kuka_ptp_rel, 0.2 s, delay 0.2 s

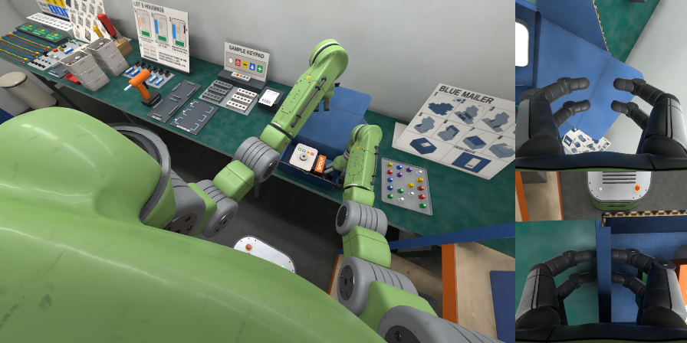R joints -8 23 30 44 120 150 36, 533 -124 13, -29 -1 -96, -2 100 0, 16, tips 18 -16 130, 18 16 131, -18 17 131, -18 -16 130. L joints -13 20 60 43 28 -108 -111, 718 76 261, 57 -2 -82, 76 39 52, 30, tips 19 23 130, 18 -23 130, -18 -23 130, -18 23 130. Torso joints 695. Base. Camera 92 30 723, 41 22 -88, 46 -89 0

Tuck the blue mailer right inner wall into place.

R: PTP_REL {A1 -0.01, A2 0.01, A3 -0.19, A4 0.12, A5 0.14, A6 -0.17, A7 0.15}
R: GRIP(16.2)
L: PTP_REL {A1 1.99, A2 -2.05, A3 2.85, A4 -0.49, A5 4.84, A6 -3.93, A7 13.27}
L: GRIP(29.9)
SET_torso({t1 0.9})
